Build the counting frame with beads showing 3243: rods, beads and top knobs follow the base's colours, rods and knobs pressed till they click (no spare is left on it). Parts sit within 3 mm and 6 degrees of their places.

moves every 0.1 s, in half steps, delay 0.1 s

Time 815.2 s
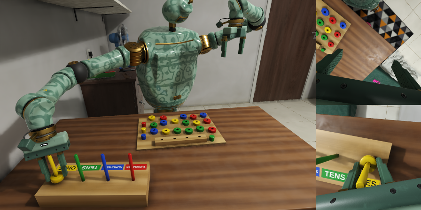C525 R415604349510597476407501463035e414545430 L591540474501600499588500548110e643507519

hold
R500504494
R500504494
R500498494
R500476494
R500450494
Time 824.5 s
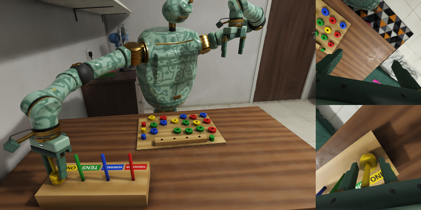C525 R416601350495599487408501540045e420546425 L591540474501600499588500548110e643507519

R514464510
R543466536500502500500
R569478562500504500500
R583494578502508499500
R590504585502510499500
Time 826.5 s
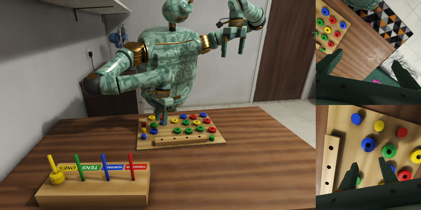C525 R504608435489599491449502586045e441557415 L591541474501600499588500548110e643507519

R574516569503506501500e609504472
R557512552502504499500e584506487
R537510533
R520506514
R507504502
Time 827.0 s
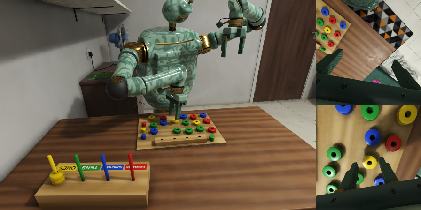C525 R515610445489599492452501588045e460560411 L591540474501600499588500548110e643507519

hold
hold
hold
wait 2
R504502499
hold
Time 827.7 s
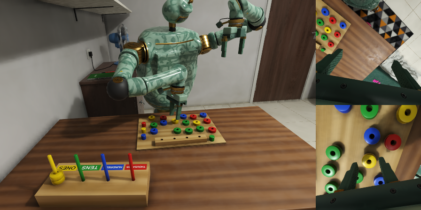C525 R515610445489599493452501588045e460560411 L591540474501600499588500548110e643507519

hold
hold
R504518499
R506532500
R504532501
R504526499
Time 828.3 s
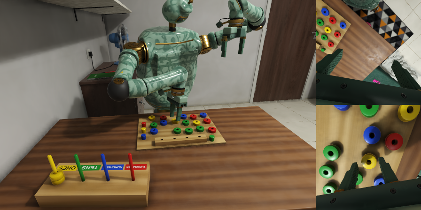C525 R516614445489599493452501588045e461562412 L591540474501600499588500548110e643507519

R504518499
R502512499500500500460
R501508497500500500460
R501504497500500500460
hold
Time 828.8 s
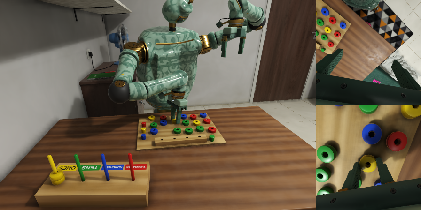C525 R516617445489599492452501588035e461564413 L591540474501600499588500548110e643507519

R501500496
R492484488
R479464476
R457450456501498502500
R437446437501494502500
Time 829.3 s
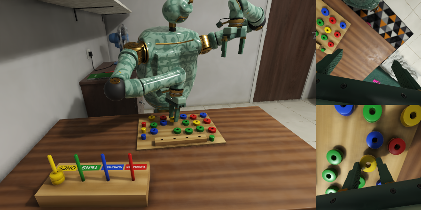C525 R511609440489599492451501587035e453558412 L591540474501600499588500548110e643507519

R426448424501490502500
R420452420500488500500
R420456418498484501500
R417458417498482501500
R417462415501480502500
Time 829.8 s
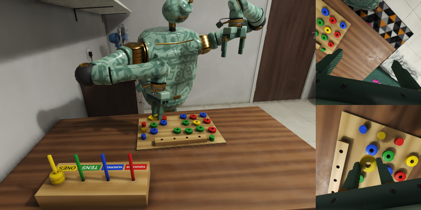C525 R488596420490599491441501580035e424543421 L591540474501600499588500548110e643507519

R418464415501478502500
R418466415498476501500
R416468413498474501500
R415468411498474501500
R415470411498476501500
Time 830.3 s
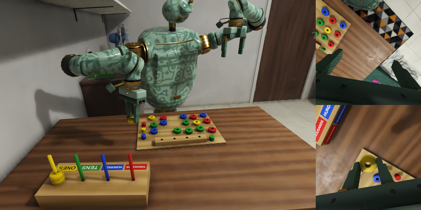C525 R462585396493599489422501563035e409537435 L591540474501600499588500548110e643507519

R415472411498476501500
R414476410498476501500
R412478408498478501500
R412480408498480501500
R413482410498484501500
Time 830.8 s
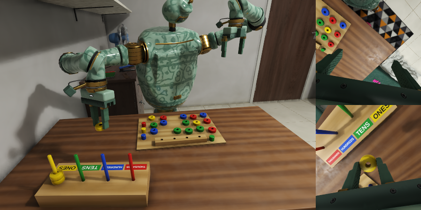C525 R440578375495599488412501547035e407536437 L591540474501600499588500548110e643507519

R413484410498486501500
R420488414498490501500
R427494422499494503500
R447498440
R468500458
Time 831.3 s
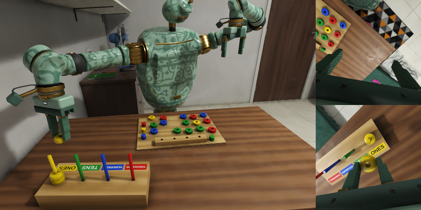C525 R420575357496599488408501540035e414536429 L591540474501600499588500548110e643507519

R484502474
R493502486498500501500
hold
hold
hold
R502504493
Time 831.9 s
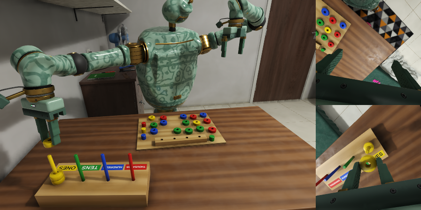C525 R417574354495599487408501540035e416536427 L591540474501600499588500548110e643507519

R501506491e475490524
R494514479
R489524468
R491526474
R497524486
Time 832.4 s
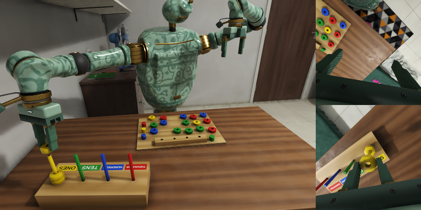C525 R416579350496599487408501540035e420536424 L591540474501600499588500548110e643507519

R499522492
R498520494
R500524494
R500528494
R500536494
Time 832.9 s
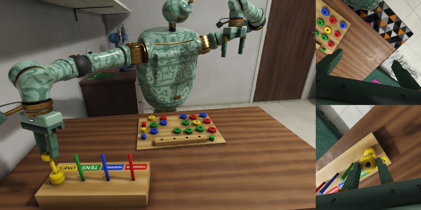C525 R416584350495599487408501540035e419538424 L591540474501600499588500548110e643507519

R500542494
R500548494
R500552494
R500546494
R500534494
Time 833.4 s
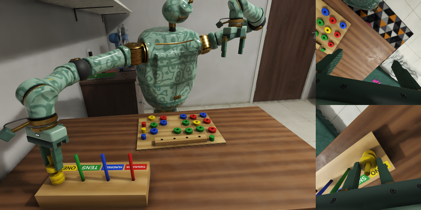C525 R416596350495599487408501540035e419542425 L591540474501600499588500548110e643507519

R500518494
R500508494
hold
hold
R500504494500500500500
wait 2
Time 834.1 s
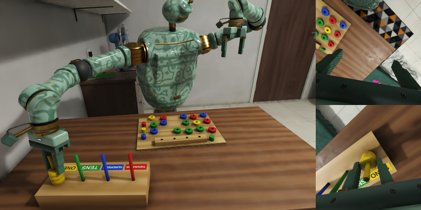C525 R416598350495599487408501540035e419542425 L591540474501600499588500548110e643507519

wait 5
R500504494500500500511
hold
hold
hold
R502502499
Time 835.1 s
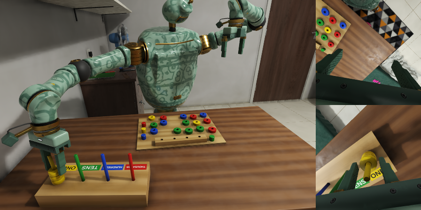C525 R416598350495599487408501540046e419542425 L591540474501600499588500548110e643507519

R513504519502500499500
R528506543502502499500
R546506570502506499500
R560504589502510499500
R569508598502512499500
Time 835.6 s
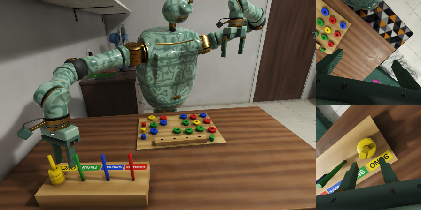C525 R423598362495599487410501543046e408540436 L591540474501600499588500548110e643507519

R574510599502516499500
R579512597502520499500
R582514594502522499500
R586514590502524499500
R589516587502526499500
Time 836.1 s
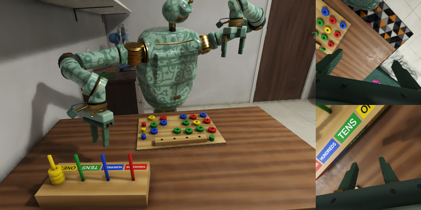C525 R445600388492599487418501558046e403537443 L591540474501600499588500548110e643507519

R595516581504528499500
R600518577504528499500
R601518570503526501500
R606518566503526501500e544522450
R610518558502524499500e562524442
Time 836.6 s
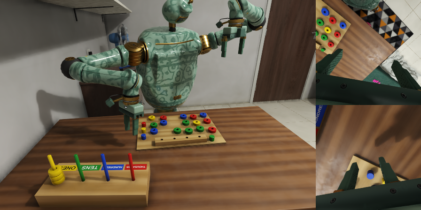C525 R474605412490599491437501578046e413544431 L591540474501600499588500548110e643507519

R616516550500520500500e578530438
R619518542502518499500e595536440
R620518532502516499500
R614518521502512499500
R603514514
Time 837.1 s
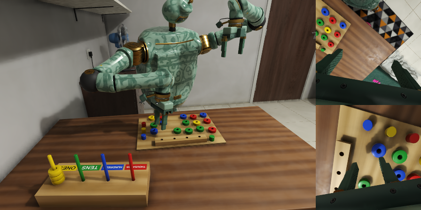C525 R503608422488599492450501586046e443555414 L591540474501600499588500548110e643507519

R577510507499502498500
R549508501
R525506499
hold
hold
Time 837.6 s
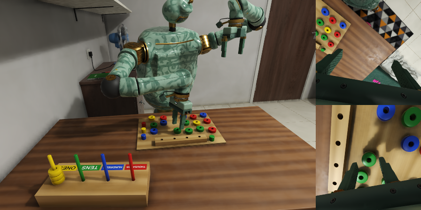C525 R517610423488599492451501587046e455557411 L591540474501600499588500548110e643507519

hold
hold
R499514496
R497524497
R497530497e488498502
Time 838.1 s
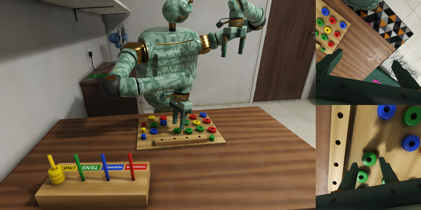C525 R516612423489599492451501587046e454559412 L591540474501600499588500548110e643507519

R501530497e491490499
R503522497
R503514497502500499460
R501508497502500499460
R501504497500500500464
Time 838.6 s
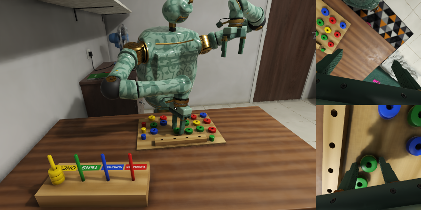C525 R516617423489599493451501587035e454559412 L591540474501600499588500548110e643507519

hold
R501502496
R488488485
R475472471
R453460451
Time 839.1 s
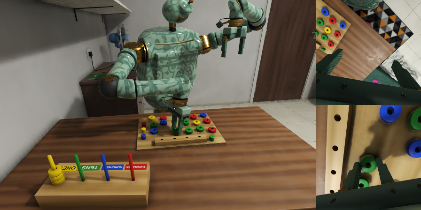C525 R512612419489599493451501587035e450556412 L591540474501600499588500548110e643507519

R436454434
R426452424
R423452421
R420452418
R420454418
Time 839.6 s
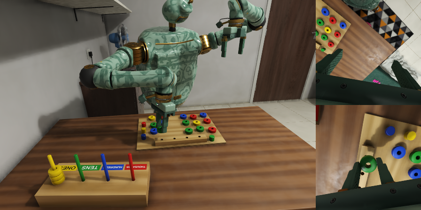C525 R493599401489599493451501587035e431545417 L591540474501600499588500548110e643507519

R420456418
R420456418
R419458416498500501500
R421458416
R419460416
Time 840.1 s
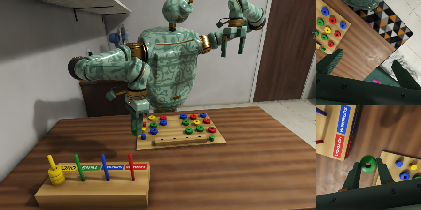C525 R468586378489599493451501587035e421538423 L591540474501600499588500548110e643507519

R418460415
R418462413
R418466413
R422472418
R431478425
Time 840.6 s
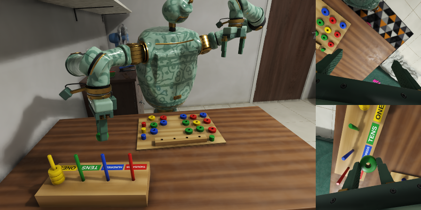C525 R447576359489599494452500588035e423534422 L591540474501600499588500548110e643507519

R450490444
R471500461
R487502475498500501500
R495504485
hold
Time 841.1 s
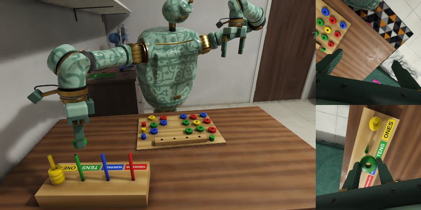C525 R438575351489599493452501588035e427533419 L591540474501600499588500548110e643507519

hold
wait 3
R499502492
hold
hold
hold
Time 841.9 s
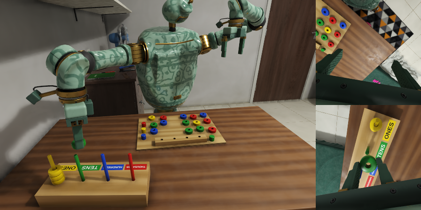C525 R438575351489599493452501588035e428533419 L591540474501600499588500548110e643507519

R486512486
R475520477
R482524481
R496524489
R500522494
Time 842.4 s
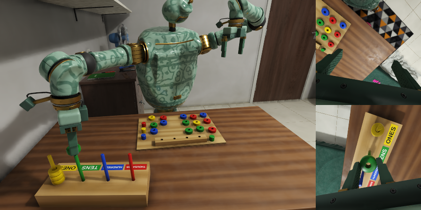C525 R435579348489599493452501588035e429535418 L591540474501600499588500548110e643507519

R500522494
R500524494
R502528493
R502536493
R500544494
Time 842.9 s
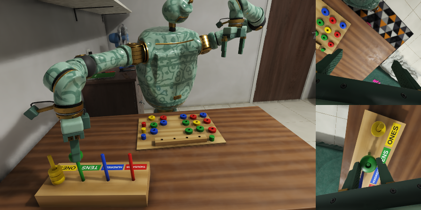C525 R435586348489599493452501587035e428538418 L591540474501600499588500548110e643507519

R500562494
R500576494
R500572494e469510520
R502556493
R502532493
